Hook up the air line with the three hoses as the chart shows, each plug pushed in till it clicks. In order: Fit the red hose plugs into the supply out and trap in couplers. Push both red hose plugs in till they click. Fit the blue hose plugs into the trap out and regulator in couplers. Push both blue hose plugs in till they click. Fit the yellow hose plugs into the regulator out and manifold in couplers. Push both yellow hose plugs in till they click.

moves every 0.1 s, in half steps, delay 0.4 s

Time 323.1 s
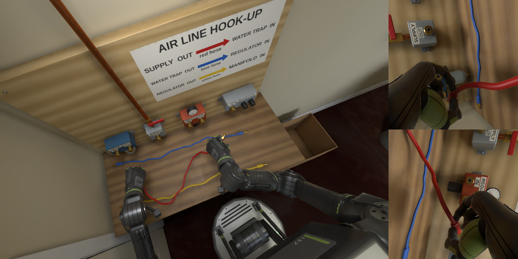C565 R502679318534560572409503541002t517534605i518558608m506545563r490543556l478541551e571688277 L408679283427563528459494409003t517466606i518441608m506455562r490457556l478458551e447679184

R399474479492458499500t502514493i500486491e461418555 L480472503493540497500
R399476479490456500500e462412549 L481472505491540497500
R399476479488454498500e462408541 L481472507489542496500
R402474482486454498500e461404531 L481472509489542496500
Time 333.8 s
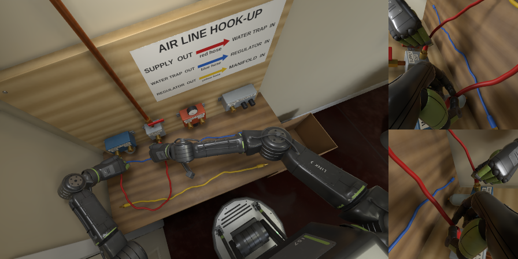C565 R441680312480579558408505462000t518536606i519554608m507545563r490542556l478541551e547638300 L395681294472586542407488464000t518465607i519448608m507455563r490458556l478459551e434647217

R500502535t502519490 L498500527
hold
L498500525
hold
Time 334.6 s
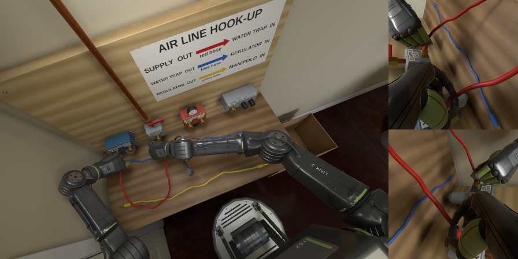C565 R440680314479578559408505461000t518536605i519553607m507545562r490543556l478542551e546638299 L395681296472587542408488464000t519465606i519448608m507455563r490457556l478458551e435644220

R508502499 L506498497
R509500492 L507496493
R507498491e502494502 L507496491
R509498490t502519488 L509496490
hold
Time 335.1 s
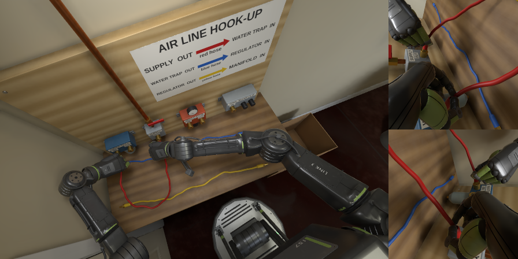C565 R441680314480578559408505462000t518536605i519553607m507545562r490543556l478542551e547639300 L395681296472586542408487464000t518465606i519448608m507455563r490457556l478458551e434647217

Lt502481488i504517486
L505496493t501483491i503515489
Lt501485492i503514490
R505498491t502519488 Lt501485491
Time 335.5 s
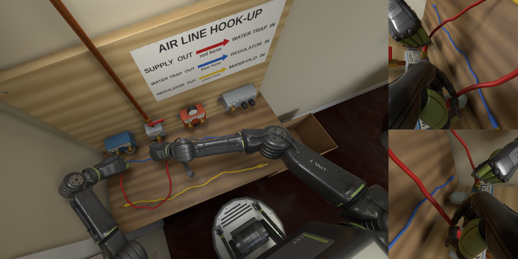C565 R441680313480578559407505463000t518536606i519554608m507545562r490543556l478542551e548638301 L396680295472586543407488464000t518465607i519448609m507455563r490457556l478458551e434649214

Rt501513492i502489492m500500503r500499502l500499501 Lt501491494i502507493m500500502r500501502l500501501
R506498489t500500499i500504498m500499506r500499503l501499503 L507498491t499501499i499493498m500501507r500501504l501502505
R506496489t499489499i498515499m500499510r500498508l501498507 L506496489t499510499i498484499m500502508r500502508l500501506
R508492485t499488500i497516499m500499509r500499505l501499505 L508492488t499512500i496483499m500500506r500501505l501502507
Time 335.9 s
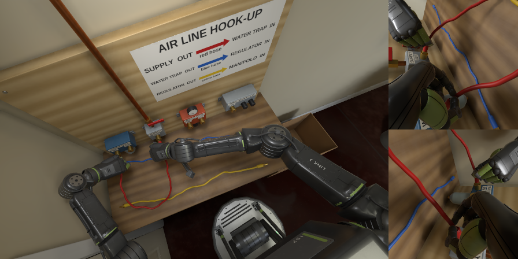C565 R441680313480578559407505463000t518536606i519554608m507545562r490543556l478542551e548638301 L396680294472586543407488464000t518465607i519448609m507455563r490457556l478458551e434649214

R517476483t499487501i497513500 L510478488t500511500m500500506
R531462491500502502500t500495501i499504501r500500502l500500502e520476521 L514468487t500504500r500500502
R554458497502516502500t500499500e531470529 L522462486504494501500i500499500l500500501
R575464501507530503500i500499500r500500502 L528460485509486505500t500499500r500500502
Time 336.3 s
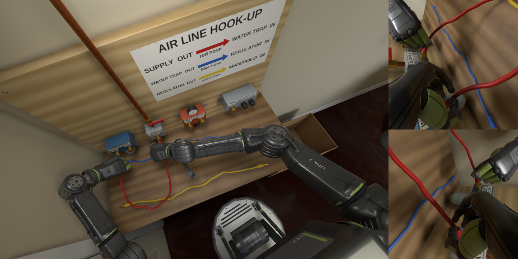C565 R442680311480578559408505462011t517529606i518566607m507543572r490541562l479540557e548638301 L396680293472586542407488464011t517472606i518435608m507457570r490459563l478460557e433650212

R588472503511540502500r500500502l500500501 L534464484513482506500r500500502
R591478509512546502500 L536468484515480508500
R589488513514550502500 L534474488515478508500r500501501
R588494518514552502500l501499501e511498506 L535478490515478508500
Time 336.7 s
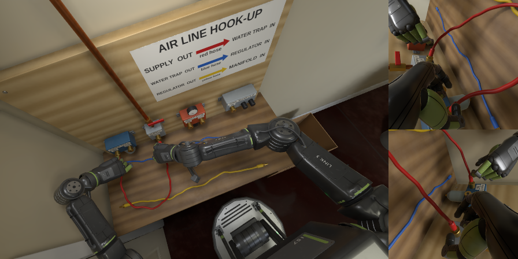C565 R452672310486576563404505473018t517524606i517570608m507543574r490541564l478540558e555633307 L400673290469584544409487459018t517476606i517430607m507457574r490459564l478461559e432653206

R589500523512552500500e509500505 L537480492515478508500
R588502526512552498500e505494503 L537482494514478508500
R588508528510554498500e505496503 L540484495511478506500
R588508530508554499500e507502503 L540484495511478506500
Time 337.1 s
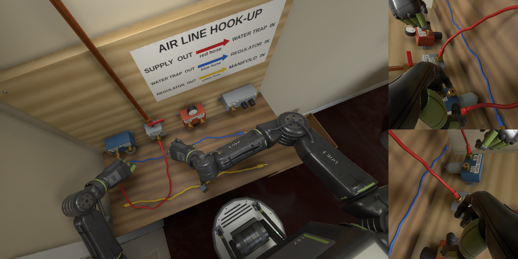C565 R472669313509570571400504508018t517524606i517570607m507543574r490541566l478539559e561633310 L406667287457577547418488444017t517476606i517430607m507457574r490460566l478461559e433659194

R588514530506552499500e513514504 L540484495509476505500
R587518532504552499500e515520504 L542484495509476503500
R585522534502554502500e521520507 L544486497506476501500
R585526536501554504500e518492509 L546486498504474499500
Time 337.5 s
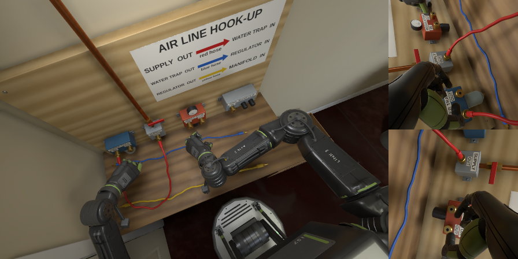C565 R492671319536565567411503545017t517524606i517570607m507543574r490541566l479539560e563633312 L414664286445570545429489430017t517476606i517430607m507457574r490460566l478461559e435663188

R586532538499552504500e518464513 L549486500504474497500
R584536541499552506500e520464513 L551486500503474495500
R580546539498552511500e528488511 L557486499503472495500
R575554538498548512500e528502509 L561488500503472493500
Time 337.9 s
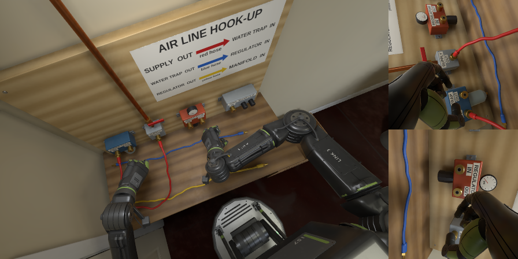C565 R510676326558565550434501575017t517524606i517570607m507543574r490541566l479539560e568635313 L422661285437568537444493418017t517476606i517430607m507457574r490460566l478461559e437666188

R562560532498538511500e521504507 L561490502503476493500
R544560523499524508500e509502503 L559492500503480495500
R524550512499512504500e500496500 L547496500502486498500
R513538506e489494498 L532498499502490500500
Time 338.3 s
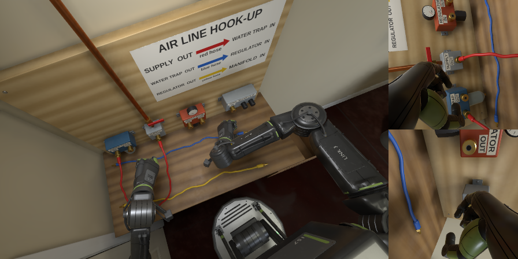C565 R527686333567570525466499594017t517524606i517570607m507543574r490541566l479539560e574630316 L433659285433570526461497408017t517476606i517430607m507457575r490460566l478461559e440670196

R504518501e489494498 L518498499
L508498499
hold
hold
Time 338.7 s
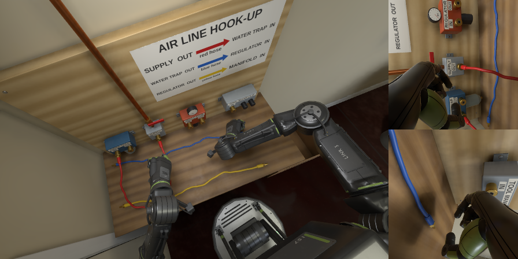C565 R534697337567572516478499598017t517524606i517570607m507543574r490541566l479539560e575630316 L443658285432571520472500404017t517476606i517430607m507457575r490460566l478461559e444672203

hold
hold
R500500498
L500498498
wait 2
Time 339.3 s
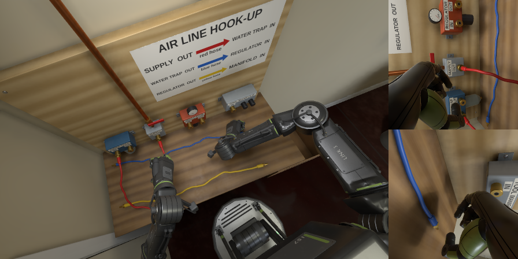C565 R533698337567572516478499598017t517524606i517570607m507543574r490541566l479539560e574629316 L444658285432571519472500404017t517476606i517430607m507457575r490460566l478461559e444672204

hold
R509510507t500502500i500498500 L504498499
R517524515t500508498i501493498m500500498r500500498l500501498
R519538517t500503499i500497499m499500500r500499500l500500499
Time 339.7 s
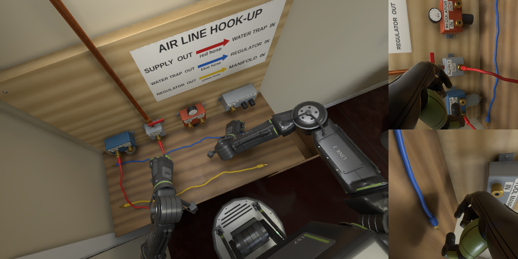C565 R533698336567572516478499598017t517524606i517570607m507543574r490541566l479539560e574630316 L443658285432571519472500404017t517476606i517430607m507457575r490460566l478461559e444672204

R515546514498500500500t501509497i502492497m500500498r500500498l500500498
R509546507t500499500i500498500m500500501r500500501l500500501
R504536501t501505499i501493498m500500498r500501498l500500499
R502526498t500496502i499504502m500500502r500500501l500500501
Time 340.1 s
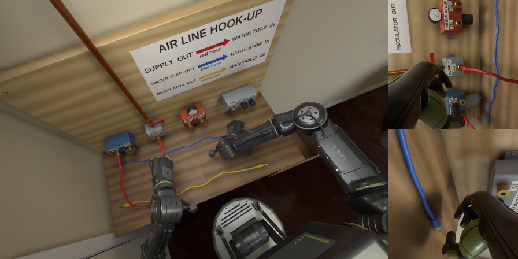C565 R535703339567572516478499598010t517529605i518565606m506543573r490540565l479539559e576632316 L443658285432571519472500404017t517476606i517430607m507457575r490460566l478461559e444672204

R502518498r500500501
hold
Rt501496502i499504502
R504508499t501495503i499504503
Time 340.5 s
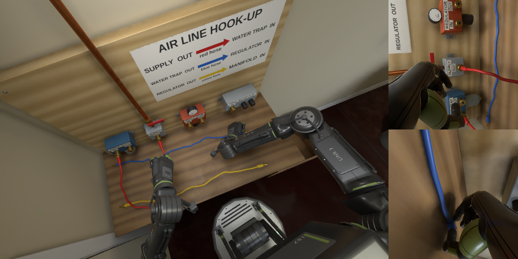C565 R536712340567572515478500598005t518532605i518561605m506543572r490541564l478539558e575638315 L443658285432571519472500404017t517476606i517430607m507457575r490460566l478461559e444672204

Ri499504503
R504506499t502501502i500498502
R500506498t502502501i500497502
R497504496t501503501
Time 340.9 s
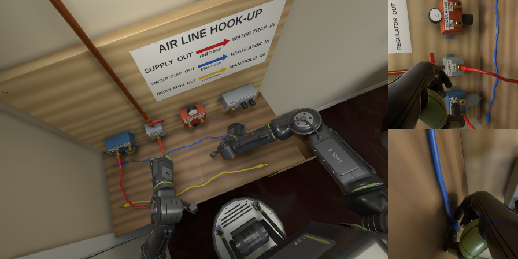C565 R536712340567572516478499598009t516530605i518564606m506543575r490540566l478539559e575638315 L443658285432571520472500404017t517476606i517430607m507457575r490460566l478461559e444672204

Rt502504500i501496500
R499506494498500500500t501504500i500495500
Ri501495500
Rt501503500i501495500
R501506494t501500499i500497499
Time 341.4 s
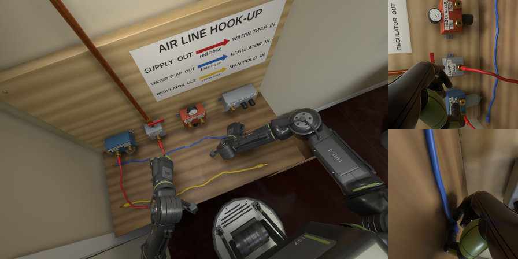C565 R536712340567572516478499598007t516531606i518562608m506543575r490540566l478539559e574638315 L444658285432571519472500404017t517476606i517430607m507457575r490460566l478461559e444672204

Rt501504497i501493496m500500497r500500498l501500498
Rt502508495i502489494r500500497
Rt502510495i502489494m500500497l501501497
Rt502511495i503488494m500500497r500500497 L502498500
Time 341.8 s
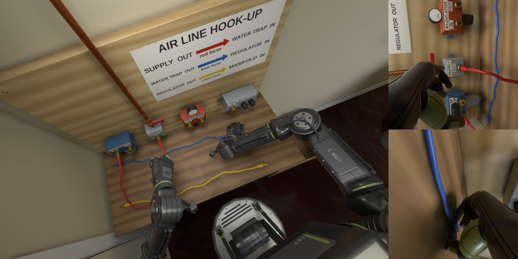C565 R535711340567573516479498598003t517534607i518561609m506543575r490540566l478539559e574638315 L444658285432571520472500404017t517476606i517430607m507457575r490460566l478461559e444672204

R503502495t502513494i503486493m500500497r500500497l501501498 L511498504500498500500
R510500496t502513493i503486492m500500497l500500498 L522498510502496500500
R526498496498502500500t502514493i500485492m500500497r500500497l500500498 L536502522502490500500
R544496497498502498500m500500497l500500498e530484511 L550508532504484499500
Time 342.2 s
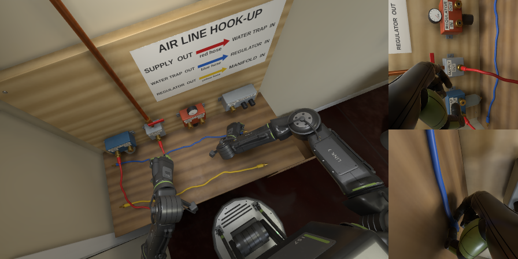C565 R535712340567573516479499598003t517534605i518560607m506543571r490540563l479540557e574638315 L444658285432571519472500404017t517476606i517430607m507457575r490460566l478461559e444672204

R574492504499504492500 L556518533511478502500
R592484507500506490500t504513493i502485491m500500497r500501497l500501498 L556524531517476507500
R600486505502506488500t502509495i502489494m500500497l500501498 L549530526520476509500
R598488506502504488500t500506497i501493496 L541534524520476509500
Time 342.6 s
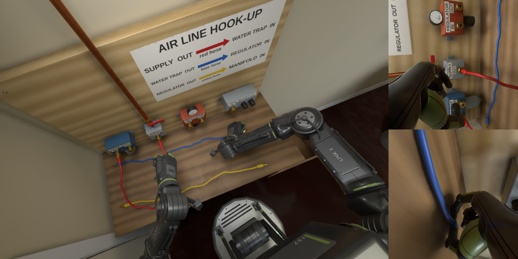C565 R538711340567573515479499598001t516535605i522559608m507543567r490540560l479540554e578636317 L449659288431571517478501403017t517476606i517430607m507457575r490460566l478461559e448674212

R598490504502504488500m500501498r500501499l500501499e560484506 L530536521518476509500
R598490506500506490500l500501499e563480503 L524536520515478508500
R598492506501506494500r500502499 L519538519513478506500
R598492504501504496500 L517540519509480503500
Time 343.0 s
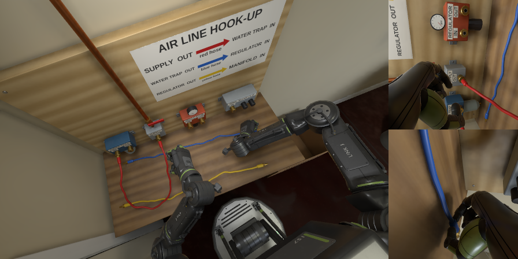C565 R558708342572568513482499598002t519534606i518559608m507544564r490541557l478541552e592633319 L459665295426566512495512401017t517476606i517430607m507457575r490460566l478461559e458680218

R598492504500504498500 L517540519504480499500
R598492506498506500500e584482484 L513542518501480496500
R600492503499506504500e599488473 L510544521496482490500
R598490504499504508500e620504455 L504546522494484487500
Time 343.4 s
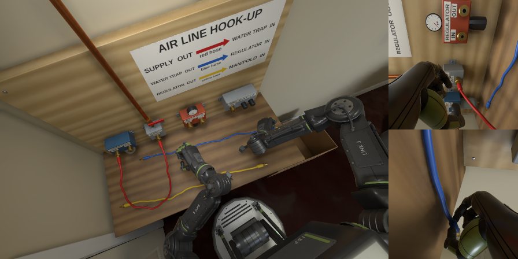C565 R579707343577563511486499599003t518534606i518559608m507544562r490543556l478542551e608630319 L464673300421561506511523403017t517476606i517430607m507457575r490460566l478461559e466684220

R598492502498504512500t500508496i501492496m500501500e626510440 L500552524493484483500
R596490504500504512500t500507497i501493497e618502431 L500552526493486481500
R584490504500504510500t500508496i501492496 L496552525493492481500
R567490503499504508500t501509495i502491495 L492548524493498485500
